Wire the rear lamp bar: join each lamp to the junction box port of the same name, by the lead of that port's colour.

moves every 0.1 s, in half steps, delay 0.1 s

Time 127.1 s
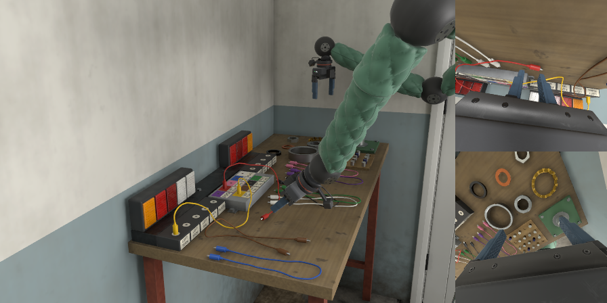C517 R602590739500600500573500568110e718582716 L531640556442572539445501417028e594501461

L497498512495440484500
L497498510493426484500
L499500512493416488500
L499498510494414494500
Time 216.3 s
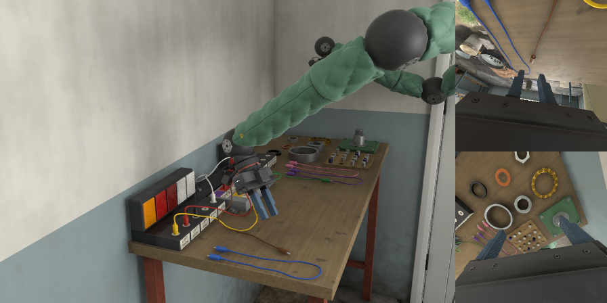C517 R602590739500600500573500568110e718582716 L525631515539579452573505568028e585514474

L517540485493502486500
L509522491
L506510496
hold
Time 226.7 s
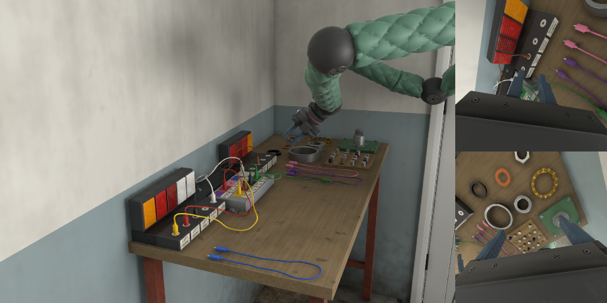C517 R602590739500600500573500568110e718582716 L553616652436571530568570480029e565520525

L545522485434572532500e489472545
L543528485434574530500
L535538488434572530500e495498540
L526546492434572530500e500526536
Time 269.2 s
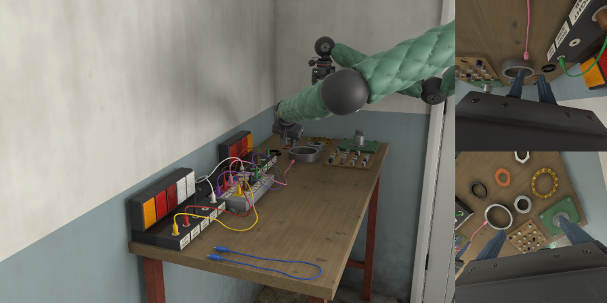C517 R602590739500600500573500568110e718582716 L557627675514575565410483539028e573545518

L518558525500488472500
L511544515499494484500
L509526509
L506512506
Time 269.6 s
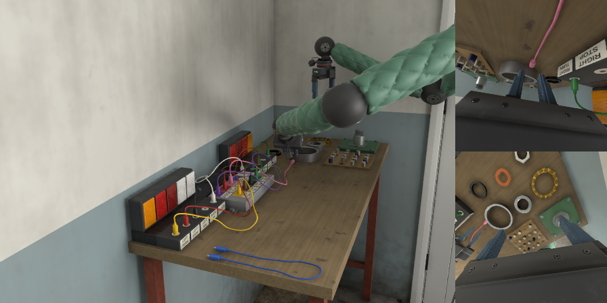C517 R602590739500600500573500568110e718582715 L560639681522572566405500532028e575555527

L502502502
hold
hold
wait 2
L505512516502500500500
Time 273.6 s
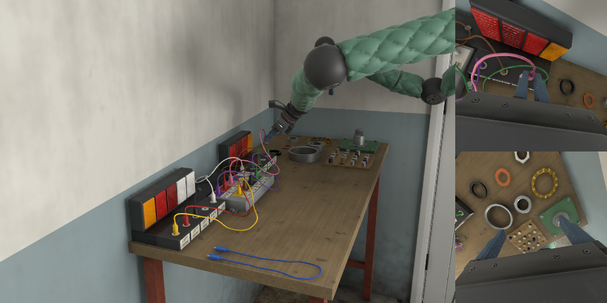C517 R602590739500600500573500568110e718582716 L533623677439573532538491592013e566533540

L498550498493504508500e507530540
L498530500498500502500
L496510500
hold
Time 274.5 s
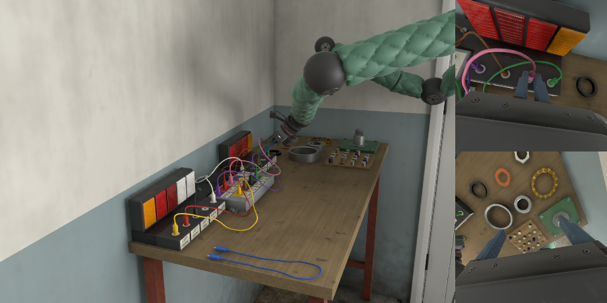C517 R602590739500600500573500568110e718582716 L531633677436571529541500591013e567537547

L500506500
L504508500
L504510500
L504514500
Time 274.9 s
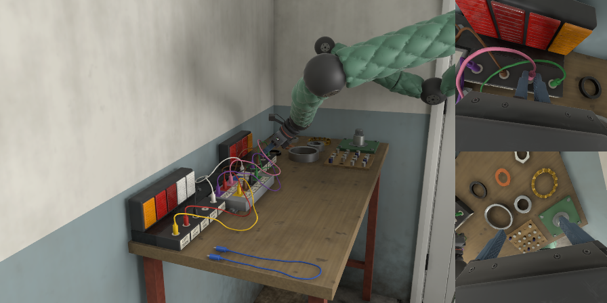C517 R602590739500600500573500568110e718582716 L530636677436571529541500591013e567539547

L502516500
L500522502
L498528502500500498500
hold
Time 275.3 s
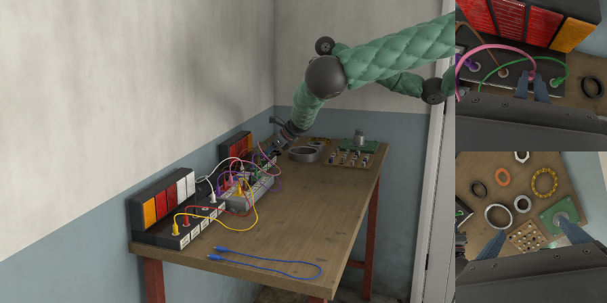C517 R602590739500600500573500568110e718582715 L530638677435570529541500591013e568541548

hold
L502508500
L502500500e499496518
L504498500e499496516
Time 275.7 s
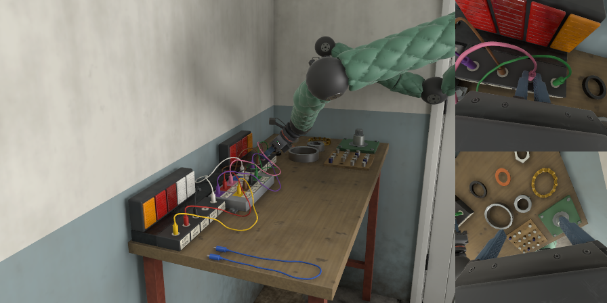C517 R602590739500600500573500568110e717582715 L530639677435570530541499591013e568542549

hold
L504498500
hold
L504498500500502500515
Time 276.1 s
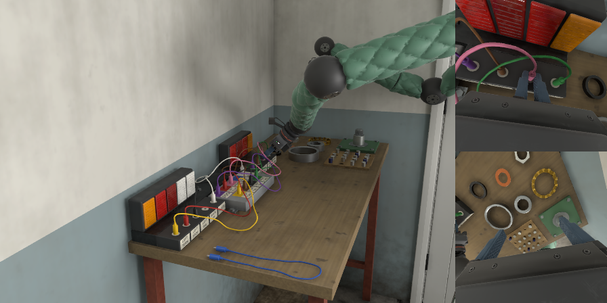C517 R602590739500600500573500568110e718582715 L530639677436571529541500591013e568540549

hold
L504498500500500500500
hold
L506492498
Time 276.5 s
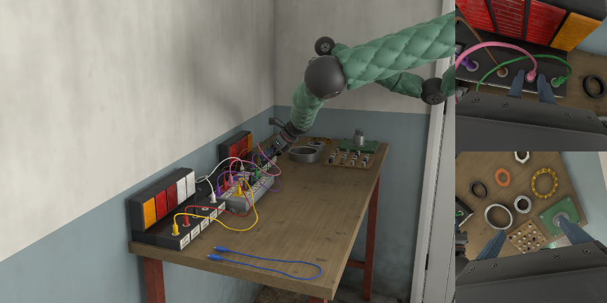C517 R602590739500600500573500568110e718582716 L530640677436571530541500591028e568540549

L523470490
L541444481
L547412477498502500500e491464479
L542392473496504502500e488450473
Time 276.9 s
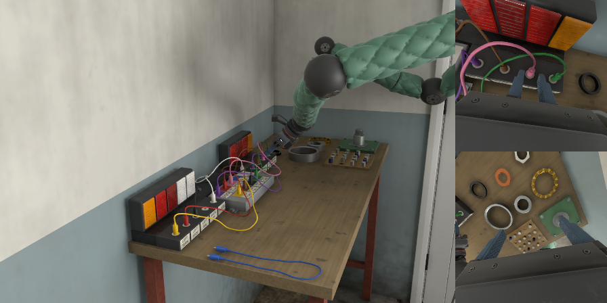C517 R602590739500600500573500568110e718582715 L534634676436571530541499591028e567538545

L531388452486512507500
L519404421477522512500
L503436390469528514500
L492468372465532514500e508452403
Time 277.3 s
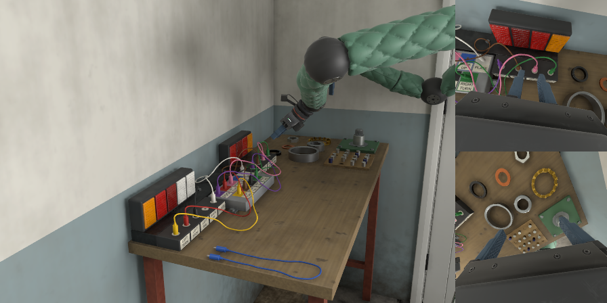C517 R602590739500600500573500568110e718582715 L540613665435571529549509587028e565526532

L483486361461536515500e515458397
L479492361459538517500e521462396
L475498363459538517500e526466404
L469500366457540517500
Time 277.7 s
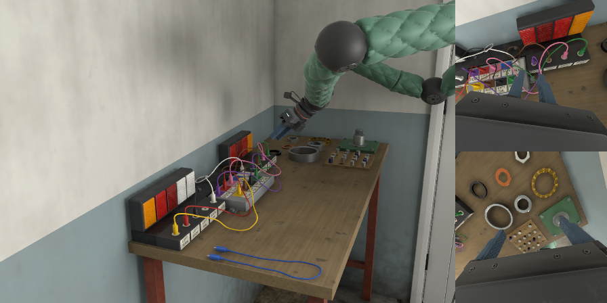C517 R602590738500600500573500568110e718582716 L537609638435571526566536566028e569517508

L467502368455540517500
L468502370453542517500
L465500366451544517500
L465500366451544517500
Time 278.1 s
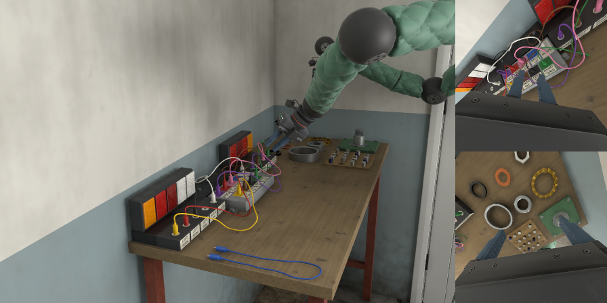C517 R602590739500600500573500568110e718582716 L531610610433571523574560529028e577510486

L466500372453544515500
L466502370451544515500
L468502374451544515500
L468502372451544515500
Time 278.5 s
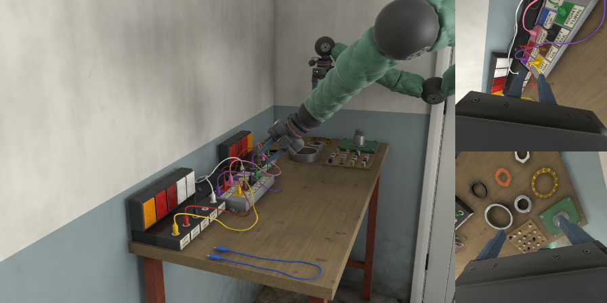C517 R602590739500600500573500568110e718582716 L523611582433571520569570482028e590507466

L466500370451544513500
L465500366449544513500e553492446
L468502372451542513500e547496455
L467504368453542513500
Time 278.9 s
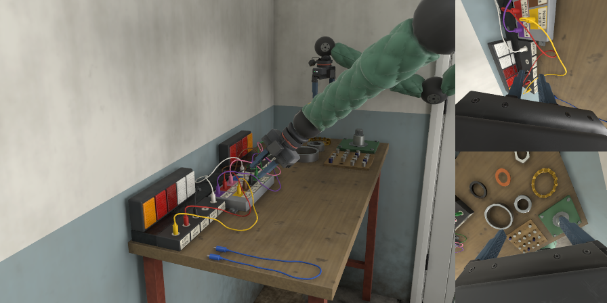C517 R602590739500600500573500568110e718582716 L515612555431571516549562439028e603504452

L465508368453542511500
L467514368454540509500
L468518372456538509500e515488487
L468526370458536509500
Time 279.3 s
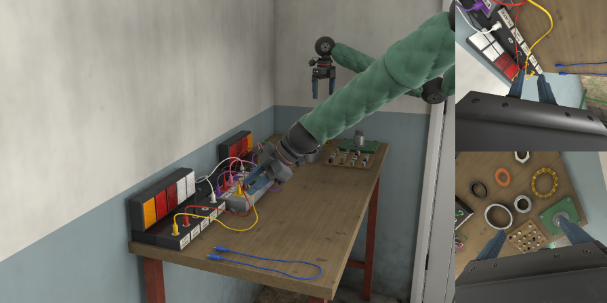C517 R602590739500600500573500568110e718582716 L508615528430571513522539411028e613500443

L466542384462534508500
L464560402464530506500
L466574438470524506500
L472576474478518503500
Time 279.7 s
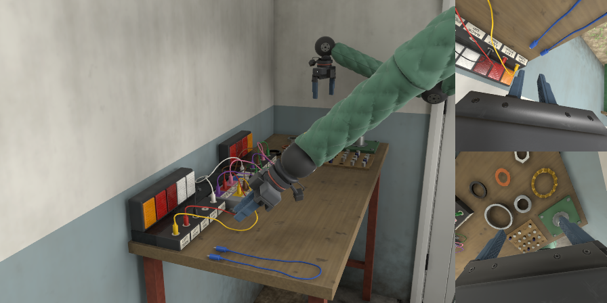C517 R602590739500600500573500568110e718582716 L500624503430570511497513401028e614498442

L480562495486512503500
L488546501490506503500
L496526500
L500512500
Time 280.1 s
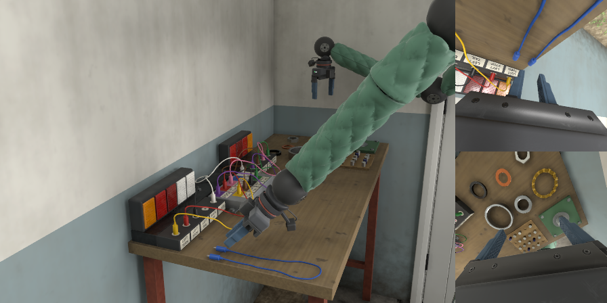C517 R602590739500600500573500568110e718582716 L495638500429570510487501401028e605503449

L502500498500500500500
hold
L502496500
hold
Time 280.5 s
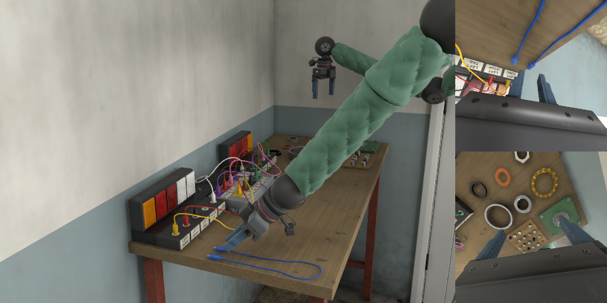C517 R602590739500600500573500568110e718582716 L495640500429570509487500401028e603503451

hold
hold
L492502503500512500500
L482508503500526500500
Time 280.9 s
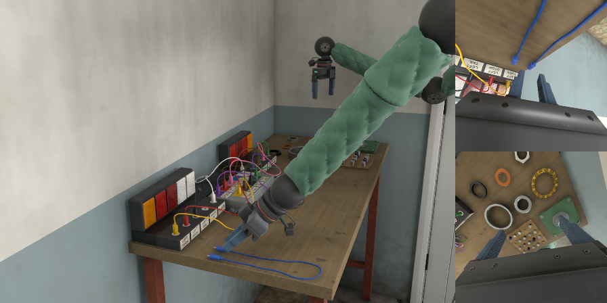C517 R602590739500600500573500568110e718582716 L494640500429570509487500401028e603504451

L480510501500528498500
L482508501500524498500
L486508501500522498500
L486512505
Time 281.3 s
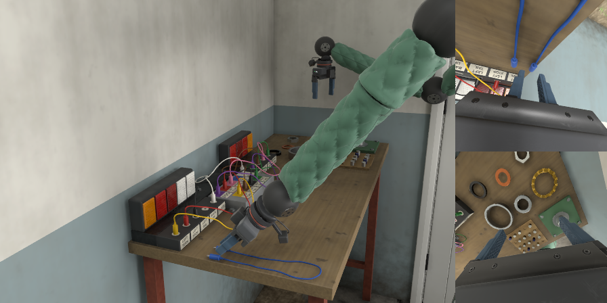C517 R602590739500600500573500568110e718582716 L490643500432571521470500405028e601505454

L486518507500504500500
L491516511
L498508506
hold
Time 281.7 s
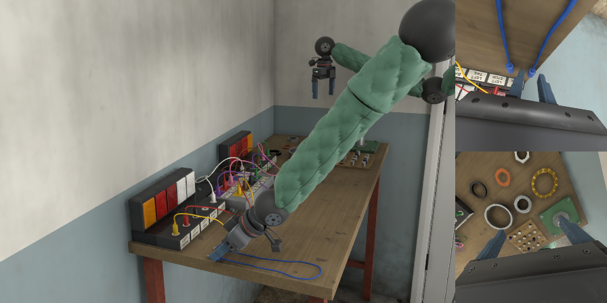C517 R602590739500600500573500568110e718582716 L486648501434571526464500407028e596508458

hold
hold
L504492502500500500472
hold
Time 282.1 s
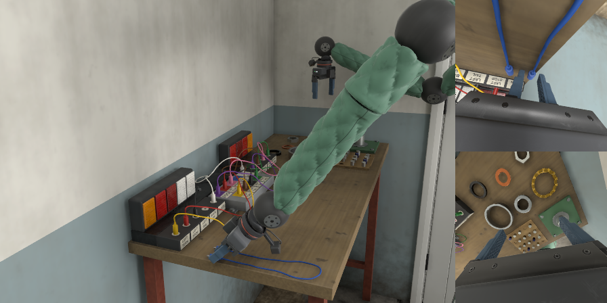C517 R602590739500600500573500568110e718582716 L486649501434571526464500407028e596508459

L504492504
hold
hold
hold
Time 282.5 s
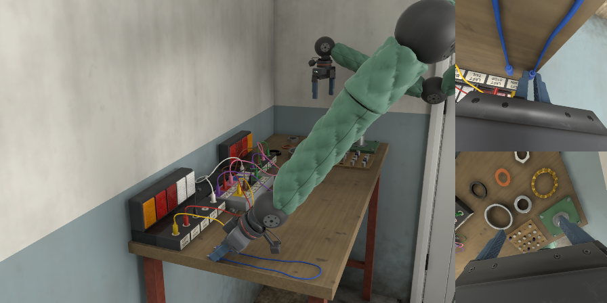C517 R602590739500600500573500568110e718582716 L486649501434571526464500407012e596508459

L506466504
L506440504502498500500
L506428500508490497500
L506430502518482493500
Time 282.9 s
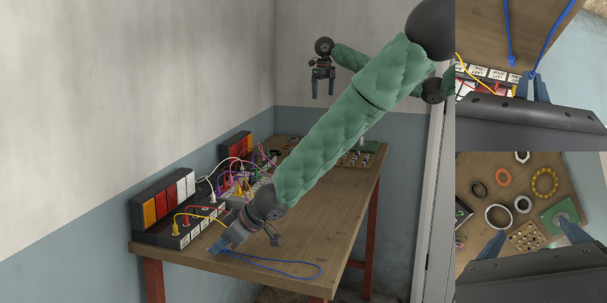C517 R602590739500600500573500568110e718582716 L486642501434571525465501406012e599507455

L506430504523476490500
L504432504525474490500
L503432508531468488500
L505432512535464488500
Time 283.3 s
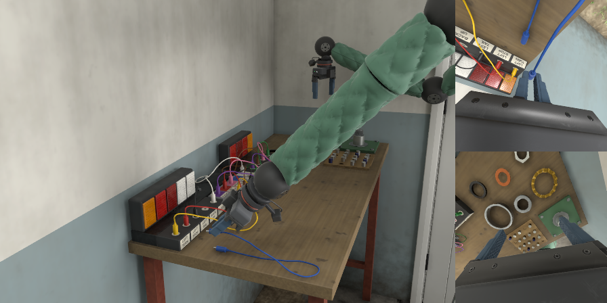C517 R602590739500600500573500568110e718582716 L487629501434571525483519403012e604500450

L509432511537462486500
L515432521541456483500
L525434544551446481500
L528444568561438476500
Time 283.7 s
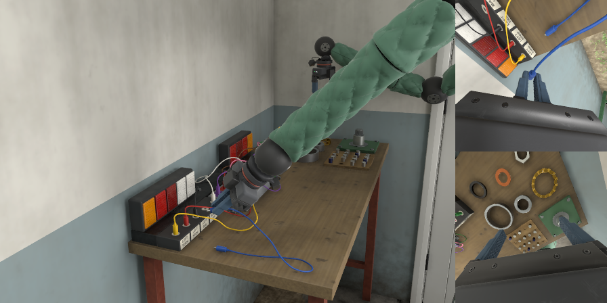C517 R602590739500600500573500568110e718582716 L488615505435571526515546413012e608491447

L527462580564434474500
L516482587564432474500
L500496590562434474500
L482502587562434474500
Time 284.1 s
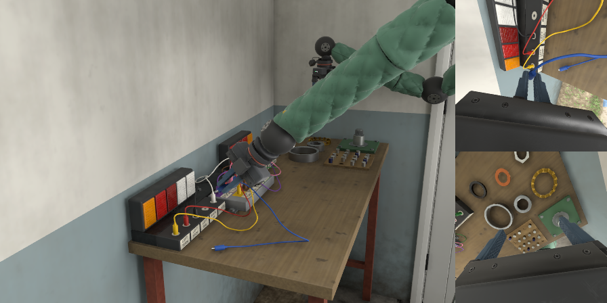C517 R602590739500600500573500568110e718582716 L492609523435571527559570459012e610492446

L471506586564434474500
L463508585564432474500
L459508581562434474500
L457512585562434472500
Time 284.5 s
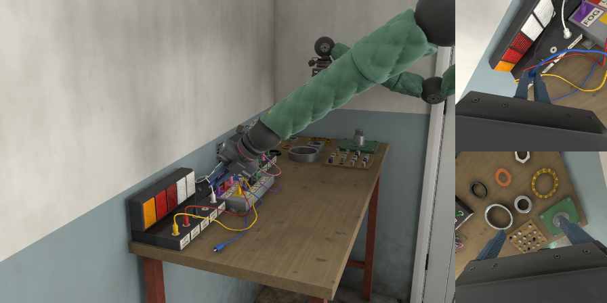C517 R602590739500600500573500568110e718582716 L484611540435570528576560525012e602500453

L457516583560436472500
L457528583558436474500
L463548575557438476500
L477564554547448479500
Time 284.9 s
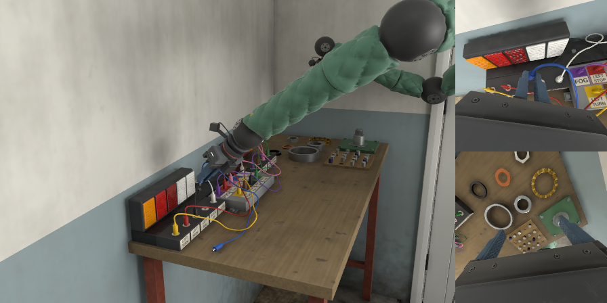C517 R602590739500600500573500568110e718582716 L474619559435571529557519580012e588510469

L499576522535464486500
L518564497522478493500
L533540484
L533514484
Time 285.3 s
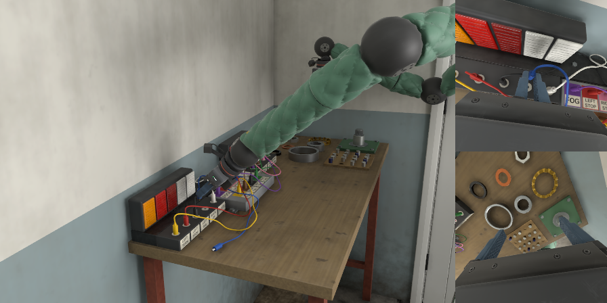C517 R602590739500600500573500568110e718582716 L474632562435570529542500591012e585516475

L525502490
L514500497
L504498500
hold
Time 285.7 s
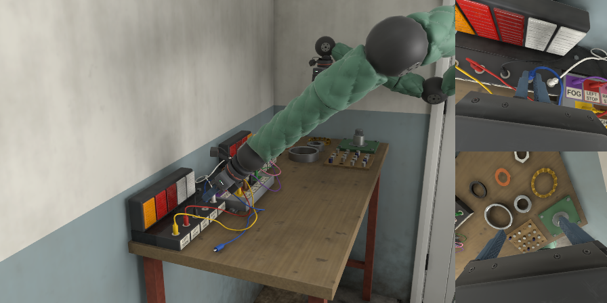C517 R602590739500600500573500568110e718582716 L478633560435570529542500591012e586516473

hold
hold
L504504500502500498500
L502514500
